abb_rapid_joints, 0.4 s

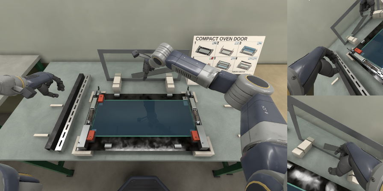R joints 17 78 -83 66 55 -57 59, 654 -3 970, 0 26 -97, 100 2 0, 36, tips 15 12 124, 15 81 126, 6 44 75, -10 40 66, -22 39 60. L joints 94 79 -83 107 85 -53 -4, 469 372 1030, 17 -5 -98, -95 25 -18, 17, tips 15 -31 125, 23 -63 125, 6 -63 126, -10 -40 66, -21 -40 59. Torso joints 599. Base. Head 0 51. Camera 110 1 1454, 62 0 -78, 0 -100 0
T_ROB_R: MoveAbsJ [16.7,78.3,-83.4,66.5,54.9,-57.0,59.1], vmax, fine, tool0;
T_ROB_R: g_MoveTo 35.5;
T_ROB_R: Set_thumb [14.8,12.0,124.4];
T_ROB_R: Set_index [14.9,81.2,125.7];
T_ROB_R: Set_middle [6.4,43.9,74.5];
T_ROB_R: Set_ring [-9.5,40.2,66.0];
T_ROB_R: Set_little [-21.7,39.4,59.7];
T_ROB_L: MoveAbsJ [93.7,79.0,-82.7,106.5,84.8,-52.7,-4.3], vmax, fine, tool0;
T_ROB_L: g_MoveTo 17.3;
T_ROB_L: Set_thumb [15.0,-30.7,124.6];
T_ROB_L: Set_index [23.4,-63.0,125.2];
T_ROB_L: Set_middle [6.3,-62.9,125.6];
T_ROB_L: Set_ring [-10.0,-40.4,66.2];
T_ROB_L: Set_little [-21.2,-39.5,59.4];
Set_torso [599.0];
Set_base [0.0,0.0,0.0];
Set_head [0.0,51.3];

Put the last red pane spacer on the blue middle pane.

T_ROB_R: MoveAbsJ [22.4,77.5,-84.2,73.5,51.9,-61.4,63.7], vmax, fine, tool0;
T_ROB_R: g_MoveTo 44.3;
T_ROB_R: Set_thumb [14.8,6.0,124.4];
T_ROB_R: Set_index [14.9,87.2,125.7];
T_ROB_R: Set_middle [6.4,43.9,74.6];
T_ROB_R: Set_ring [-9.5,40.2,66.1];
T_ROB_R: Set_little [-21.6,39.5,59.8];
T_ROB_L: MoveAbsJ [93.7,79.0,-82.7,106.6,84.7,-52.7,-4.1], vmax, fine, tool0;
T_ROB_L: g_MoveTo 16.9;
T_ROB_L: Set_thumb [15.0,-30.0,124.6];
T_ROB_L: Set_index [23.4,-63.1,125.2];
T_ROB_L: Set_middle [6.3,-62.6,125.6];
T_ROB_L: Set_ring [-10.1,-40.2,65.5];
T_ROB_L: Set_little [-21.5,-39.5,58.7];
